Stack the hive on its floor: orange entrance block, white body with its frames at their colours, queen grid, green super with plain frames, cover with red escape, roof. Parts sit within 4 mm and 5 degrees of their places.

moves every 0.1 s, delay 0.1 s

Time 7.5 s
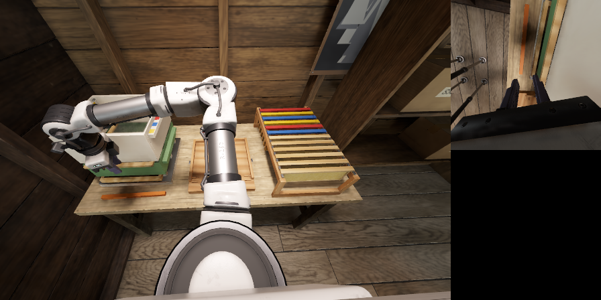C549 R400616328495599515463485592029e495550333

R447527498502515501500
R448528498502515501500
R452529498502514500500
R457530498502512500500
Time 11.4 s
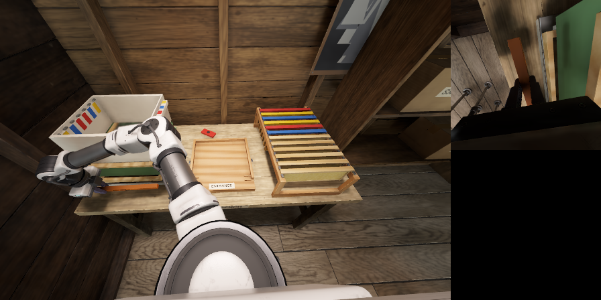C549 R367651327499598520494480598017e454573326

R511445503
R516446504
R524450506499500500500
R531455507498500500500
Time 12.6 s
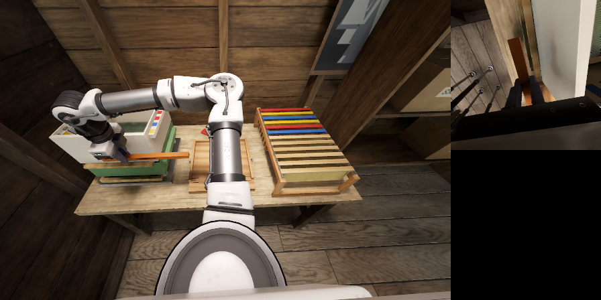C549 R411610336499599512494487599017e499548333

R556500513497501500500
R555500513497500499500
R555502512497500499500
R554504512497501499500
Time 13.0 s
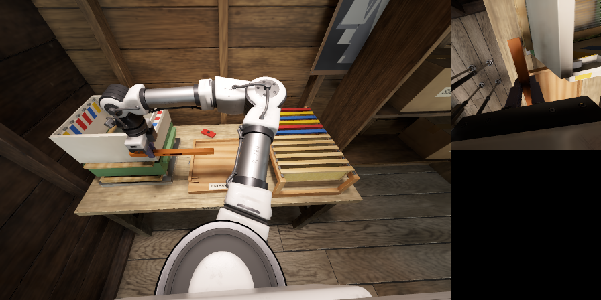C549 R434610341499600508495492600017e522549330

R554509512497501500500
R552514511497500500500
R549522511497500499500
R546529511
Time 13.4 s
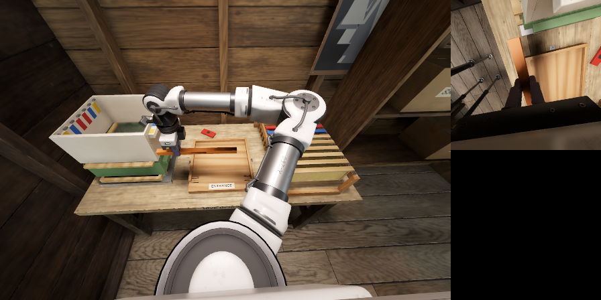C549 R456615345499600504495496600017e543553322

R539538509498501499500
R532544507
R523549505499500500500
R516552504
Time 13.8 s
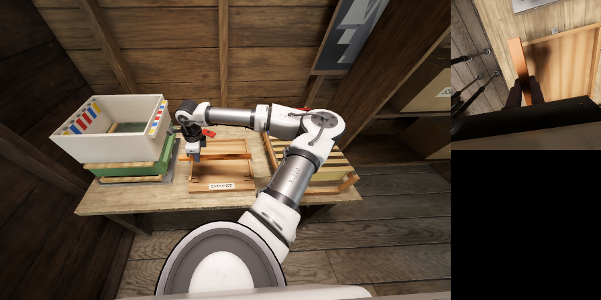C549 R472631349500600501496499600017e555561316

R510554503
R506553502
R502544501
R500533500
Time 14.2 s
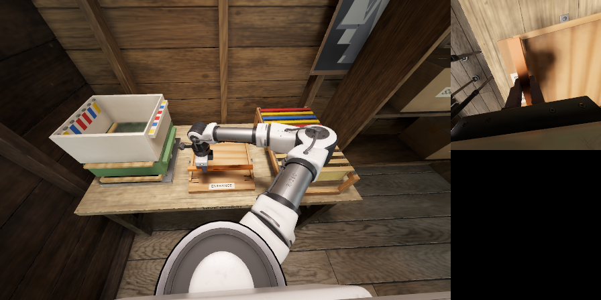C549 R476653350500600500496500600017e557572315

R499517499500500500500
R500506499
hold
hold
R500510500
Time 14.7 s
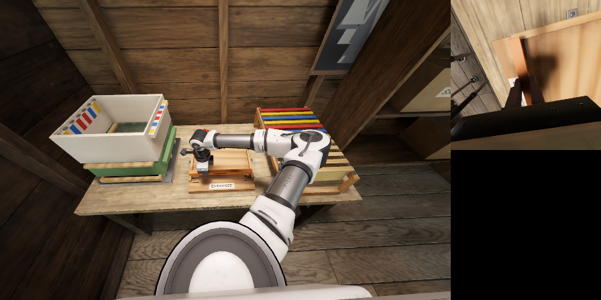C549 R476660349500600500496500600017e557577316

R501520499
R501525498500501500500
R501522499e500516499
R501513499
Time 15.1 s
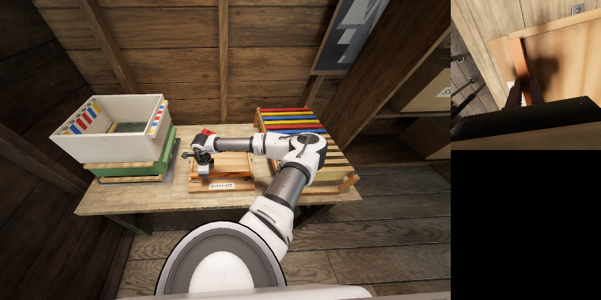C549 R477667349500600500496500600017e556580316

R501505500501500500500
hold
R500500500
R500500500
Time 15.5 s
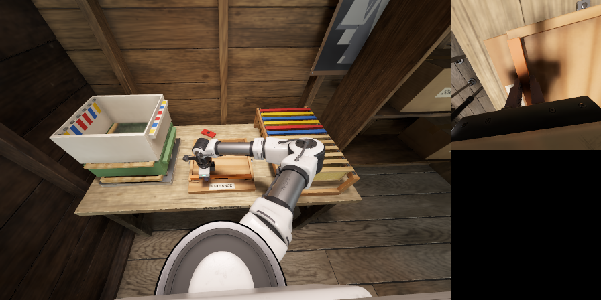C549 R477670349499600501496499600017e557584316

hold
R500502499
R500507499500499499500
R500513499
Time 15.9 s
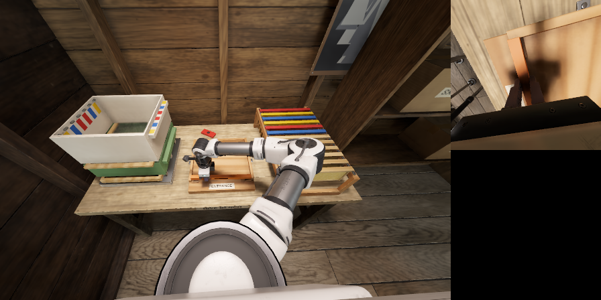C549 R477671349499600501496499600017e557584316

R500518499
R500522499
R500522499
hold
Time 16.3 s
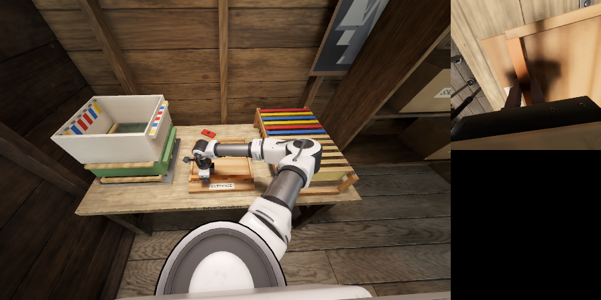C549 R477673350500600501496499600018e556585317

R500514499
hold
R501513499
R502507500
R503501502
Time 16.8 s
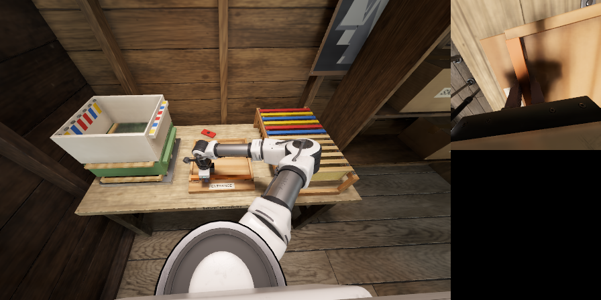C549 R477673350500600501496499600017e555585317

R503500502
R502501501
R500501499
R499501498
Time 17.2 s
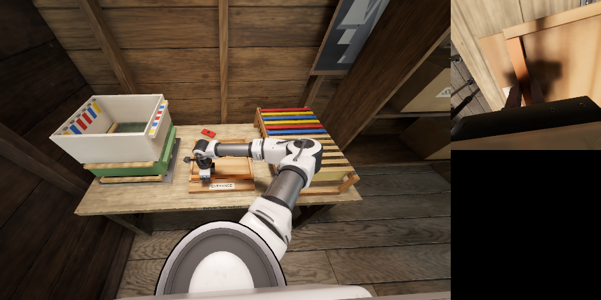C549 R477673349500600501496499600017e556585316

R498501498
R498500498
R498500497
R498500497500501500500
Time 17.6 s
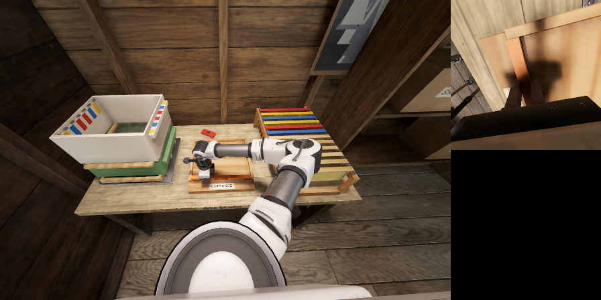C549 R477674349500600501495499600017e556585316

R497500497
R497500497
R498500498
R500501500
R500503501
